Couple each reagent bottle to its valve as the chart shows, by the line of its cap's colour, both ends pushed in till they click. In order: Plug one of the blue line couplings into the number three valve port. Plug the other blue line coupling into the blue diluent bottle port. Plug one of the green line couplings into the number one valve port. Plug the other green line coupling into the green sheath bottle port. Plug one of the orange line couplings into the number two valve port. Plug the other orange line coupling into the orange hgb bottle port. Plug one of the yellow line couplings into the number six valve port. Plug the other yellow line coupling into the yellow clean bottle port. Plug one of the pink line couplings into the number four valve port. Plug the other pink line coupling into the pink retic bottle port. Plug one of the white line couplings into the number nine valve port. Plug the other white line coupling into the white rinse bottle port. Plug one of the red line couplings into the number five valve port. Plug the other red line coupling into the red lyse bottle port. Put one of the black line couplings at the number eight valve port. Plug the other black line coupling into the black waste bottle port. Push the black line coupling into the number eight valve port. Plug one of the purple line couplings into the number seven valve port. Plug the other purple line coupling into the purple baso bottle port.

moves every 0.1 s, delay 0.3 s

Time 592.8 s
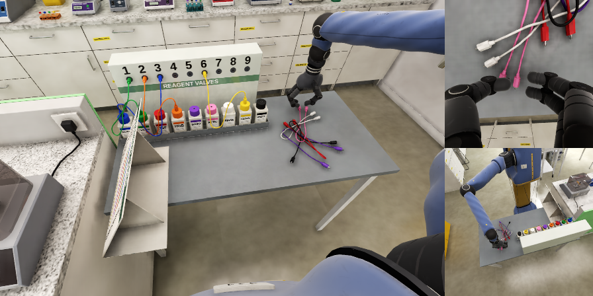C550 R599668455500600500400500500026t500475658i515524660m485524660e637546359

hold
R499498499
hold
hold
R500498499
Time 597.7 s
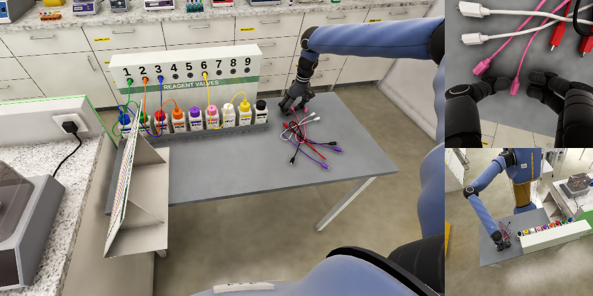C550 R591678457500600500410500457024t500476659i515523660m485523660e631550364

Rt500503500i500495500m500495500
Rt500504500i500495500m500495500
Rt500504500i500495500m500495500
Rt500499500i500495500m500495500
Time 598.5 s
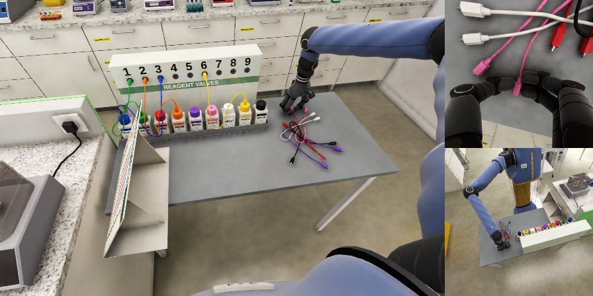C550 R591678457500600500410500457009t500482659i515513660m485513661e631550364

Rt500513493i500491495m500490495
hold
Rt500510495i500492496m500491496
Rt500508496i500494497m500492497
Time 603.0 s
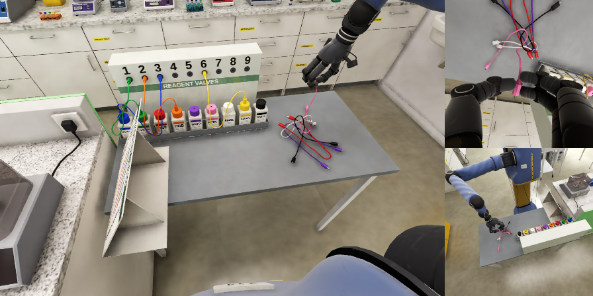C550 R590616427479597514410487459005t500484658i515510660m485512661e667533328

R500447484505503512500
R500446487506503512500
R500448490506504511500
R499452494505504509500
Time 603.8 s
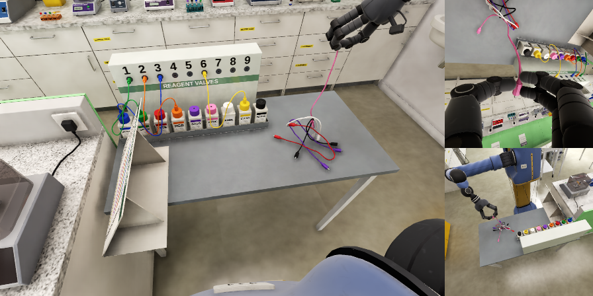C550 R590574416455583533412467465005t500484658i515510660m485512661e681539303

R496474496502501501500t500509496i500493497m500492496
R491474495502501501500
R487475494502502501500t500509495m500491496
R483475493503502501500e498492501
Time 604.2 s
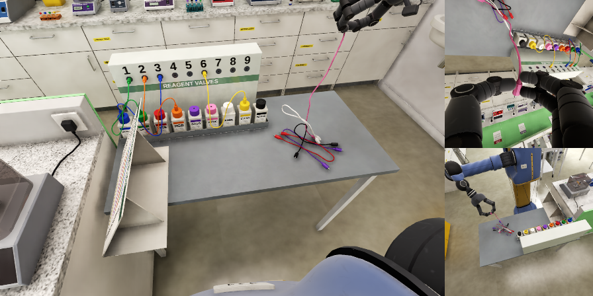C550 R590562416453580537413465465005t500484658i515510660m485512661e682539301

R480477491503501500500
R477481489502500498500
R473488489502500497500
R468492488502500495500
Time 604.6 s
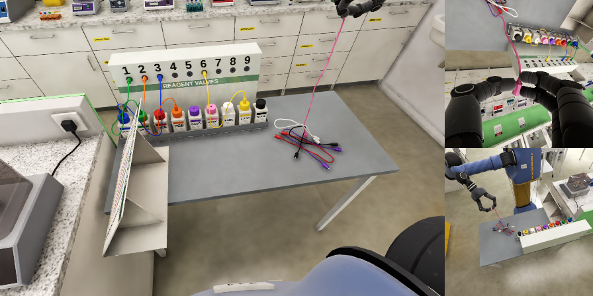C550 R584551413453578541413465466005t500484659i515510660m485512661e681535302

R465495485502500494500
R461496483501500494500e488481516
R458497483501500494500e485475517
R454497481502499493500t500511494i500492495e481473521
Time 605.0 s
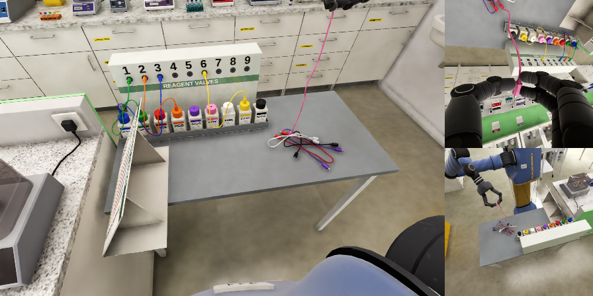C550 R571547409458579544410472465005t500484659i515510660m485512661e678530307

R451497480502499493500t500510495i500492496m500491495e477463519
R449497480501500493500e473450514
R449496479501500494500t500511494m500490494e470443508
R450497478501500494500t500512493i500491495m500489494e466439504
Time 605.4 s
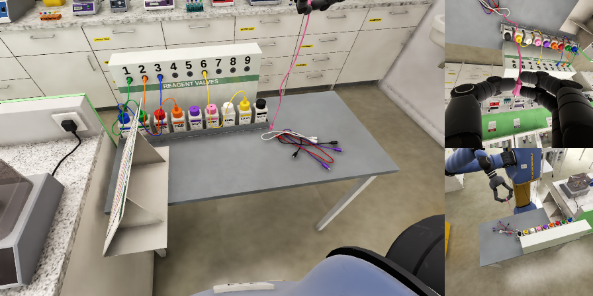C550 R552547402466582546408482465005t500484659i515510660m485512661e670518317

R452496479501500494500t500513492i500490494m500488493e461446508
R452497480501500494500e456456515
R452498481501499494500e452461518
R454498482502499494500m500488494e450463516
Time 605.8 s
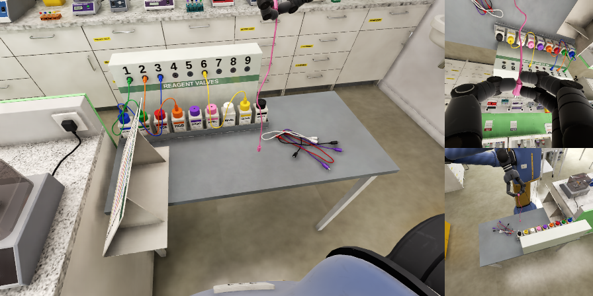C550 R530546394475584548407492465005t500484659i515511660m485512661e655490322

R456497482502500494500t500511494i500490495m500489495e449465513
R460496483501500494500t500509495i500492496m500491495e449461501
R464496484501500494500e449454487
R468497485501500495500t500510494i500491495m500490494e454458483
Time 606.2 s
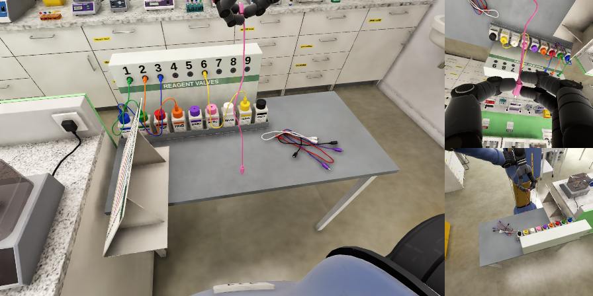C550 R510546386484585550406503465005t500484659i515510660m485512661e632469329

R472498487501500496500t500512494i500490495m500489494e462472490
R477499490t500511494i500491495
R481499492500499499500t500509495i500492496m500491495
R485499494t500510495
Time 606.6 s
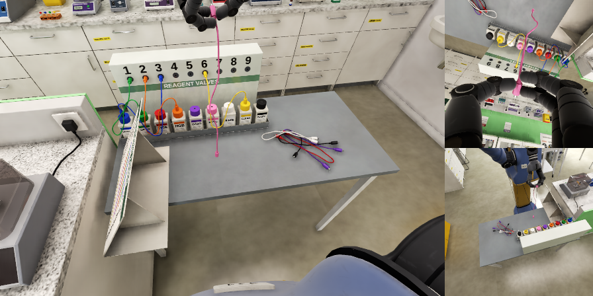C550 R495545381492585551407512466005t500484659i515510660m485512661e609449326

R487498494t500509495
R490498494
R493498495
hold
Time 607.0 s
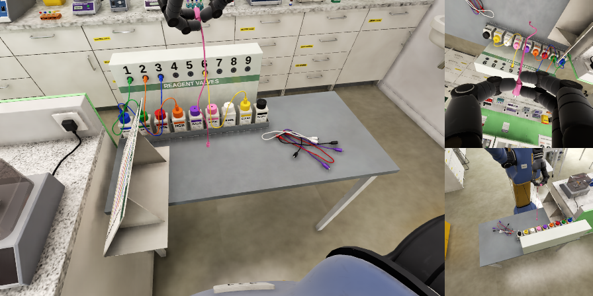C550 R487545378493586551407514465005t500484659i515510661m485512661e597444326

hold
hold
hold
hold
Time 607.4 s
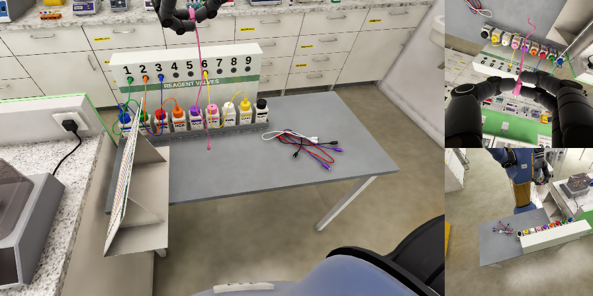C550 R485545377493585552407514465005t500484659i515510661m485512661e595443327

hold
R499499498
R499499498
hold
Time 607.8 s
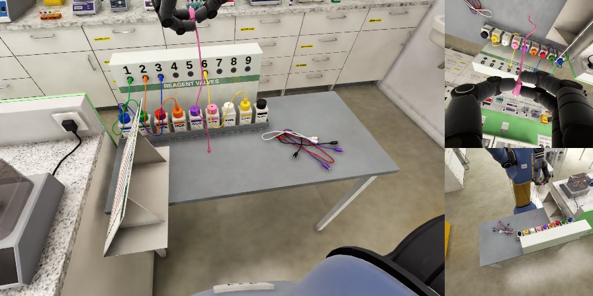C550 R485545377493585551407513465005t500484659i515510661m485512661e595443327

hold
R499499498
R499502498
R499505498
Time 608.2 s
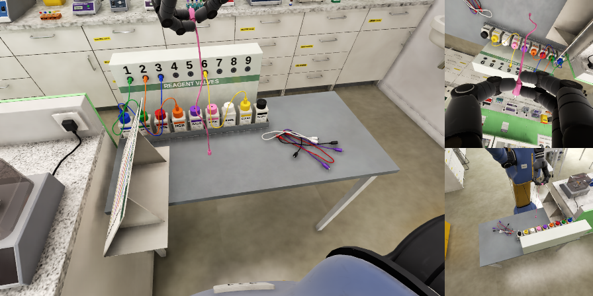C550 R485545377493585551407513465005t500484659i515510661m485512661e595443327

R499509499e498503504
R499513499e497503505
R499514498
R499513498
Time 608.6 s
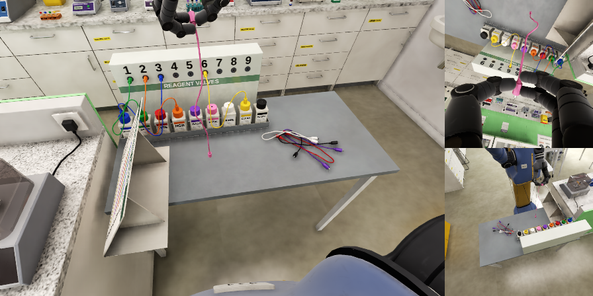C550 R485547377493585552407513465005t500484659i515510661m485512661e595444327

R500510498
R500506498
R499505498
R499505498
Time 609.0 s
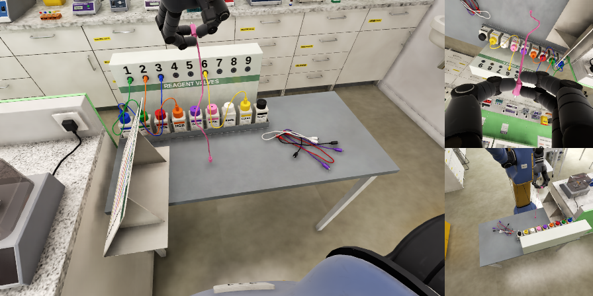C550 R485554377493585551407513465005t500484659i515510661m485512661e593445330

R499505499
R499505499
R499505498
R499505498
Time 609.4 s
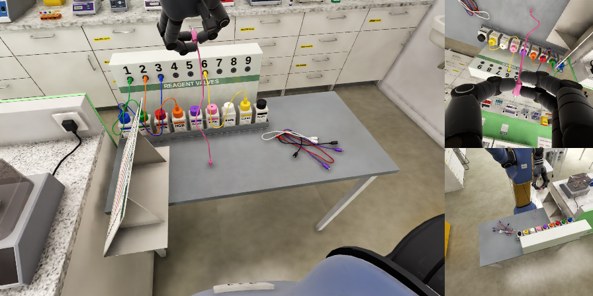C550 R485556377493585552407513465005t500484659i515510661m485512661e592446331

R499506498
R499507499
R498511501499501500500e497505507
R497515503498501500500
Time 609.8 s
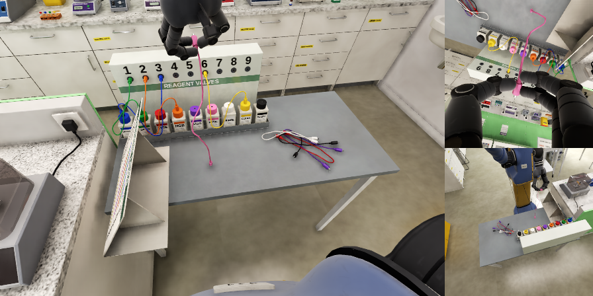C550 R485560377493585551407513465005t500484659i515510661m485512661e591447334

R493520508495501501500
R491524514493501502500
R489528520490501502500e500526526
R487528522488502503500t500511494i500491495m500490495
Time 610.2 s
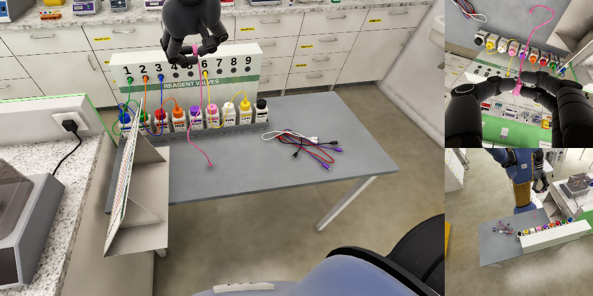C550 R484565378494587549407512466005t500484659i515510661m485512661e589449336

R485528522488502503500t500512493m500489494
R486529523488502503500t500513492i500489494m500488493
R486529524488501503500e498531526
R486527525489501504500e496529523
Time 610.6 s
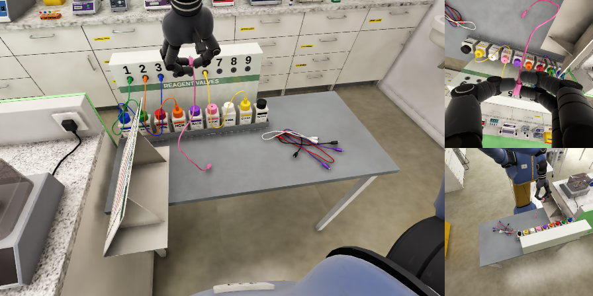C550 R479578387491593534405503467005t500484659i515510661m485512661e588459347

R484524526490501504500
R483522528491500503500
R481519531492500503500
R480516534492500503500e480523518
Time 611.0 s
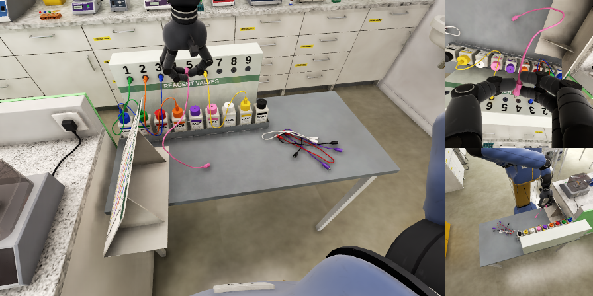C550 R473592399488598517405493470005t500484659i515510660m485512661e585472358

R480515534493500503500
R479515533493500502500
R482517530494500502500
R485518526496500502500t500512493i500491494m500489494
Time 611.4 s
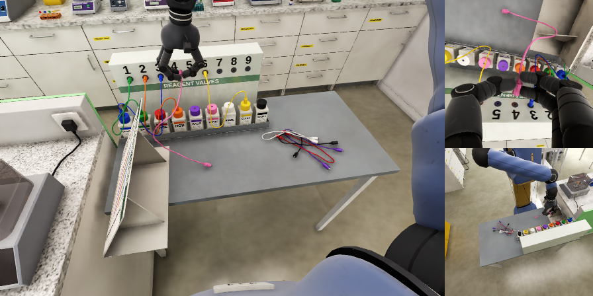C550 R465600413484599503405485471005t500484659i515510660m485512661e578483367

R490520521498500502500t500513493i500490494m500488494e482520511
R494522515499500501500t500511494i500491495m500489495e486518509
R496520510t500512493i500490495m500489494e490517508
R498518506i500491495e493515507
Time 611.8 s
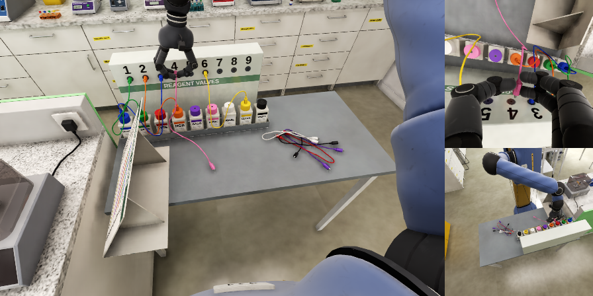C550 R458609426481598494406480473005t500484659i515510660m485512661e567493374

R499512504t500510494i500492495m500490494e496511505
R499507502t500509495i500492496m500491495
hold
hold
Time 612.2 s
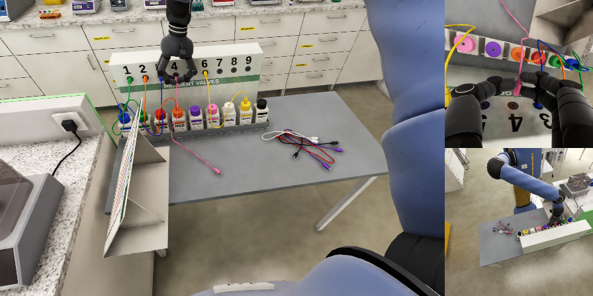C550 R457618431481598493406479473005t500484659i515510661m485512661e562499377

hold
hold
R499498501
R499497503t500513493i500490494m500488494
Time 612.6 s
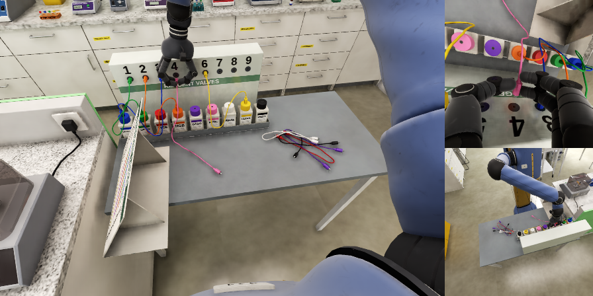C550 R457620432480598493406479473005t500484659i515510661m485512661e562500377

R498496505501499500500t500514492i500489493m500488493
R498494507502499500500
R498494506i500489494
R499496504
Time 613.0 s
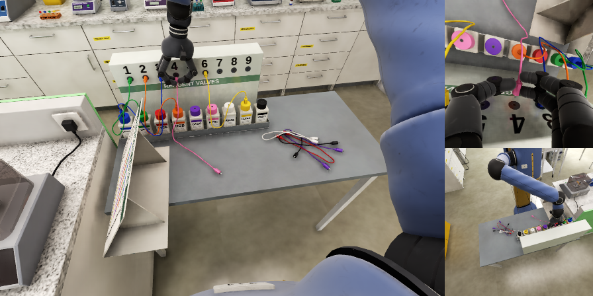C550 R457619433480598494406479473005t500484659i515510661m485512661e562500377

R499499502501500500500
R498500502
R498500501
R499501500
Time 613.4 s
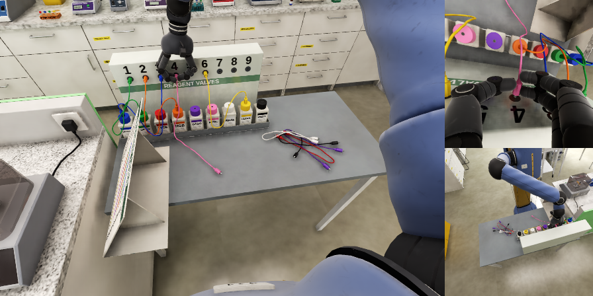C550 R457618436480598495406480472004t500484659i515510660m485512661e560500377

R499501500
R499500500
R498500499
R498501499
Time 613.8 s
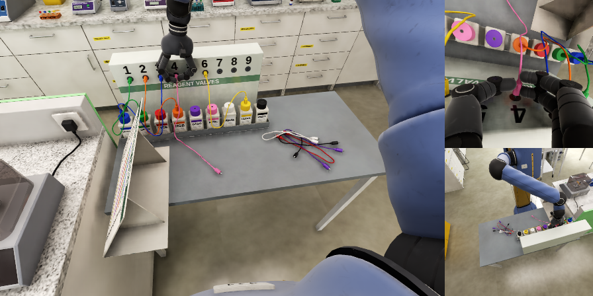C550 R456619437480598495406480472004t500484659i515510660m485512661e560500377

R499500500
R500498500
R500497501
R499496501i500488493m500487492
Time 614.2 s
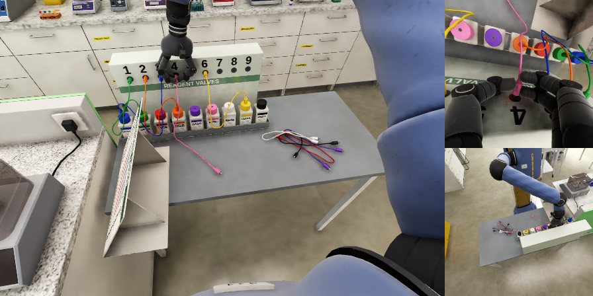C550 R456620437480598495406480472004t500484659i515510661m485512661e559501378

R499496502t500516490i500487492m500485491
R499496503t500518489i500485492m500484491
R499497503t500518488i500485491m500483490
R499498504t500518488
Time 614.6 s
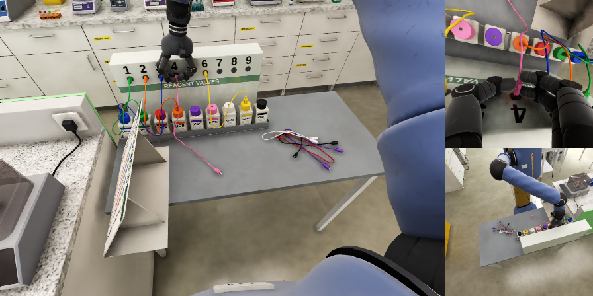C550 R456619438480598495406480472004t500484659i515510660m485512661e559501378

R499499504
R498499505
R498499506
R498498507
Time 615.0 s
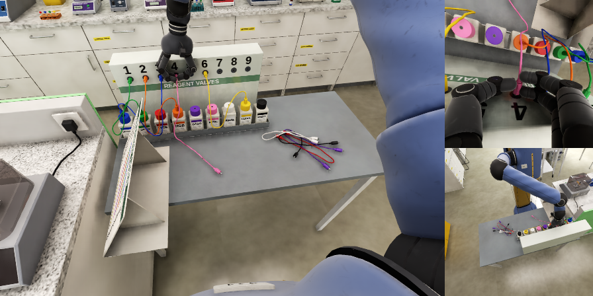C550 R456619439480598495406480471004t500485659i515510660m485512661e558501378

R499499507
R499498506
hold
hold
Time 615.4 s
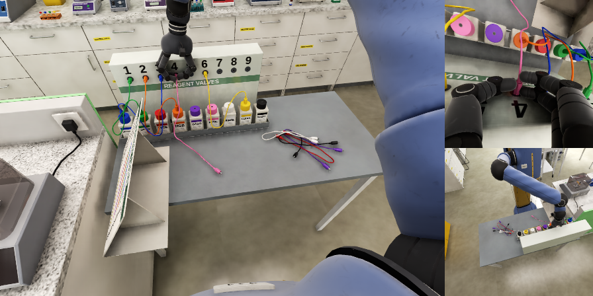C550 R455619440480598496406480472004t500485659i515510660m485512661e557502379

R499498503
R500499500
R500499499e498500500
R500498498e498501500
